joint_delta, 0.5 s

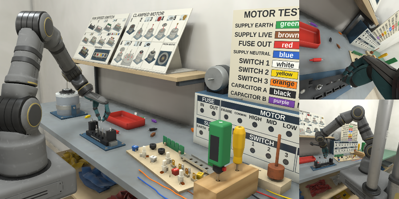R joints -39 21 4 109 -46 64 122, 418 184 99, 2 -3 -100, 61 -79 3, 3, tips 13 32 104, 20 45 105, 5 49 105. Torso joints 502. Base. Camera -135 -810 442, 61 76 -23, 78 -63 0

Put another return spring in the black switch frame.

R491521518504462462501497t500503499i500499500m500497499 B500500500
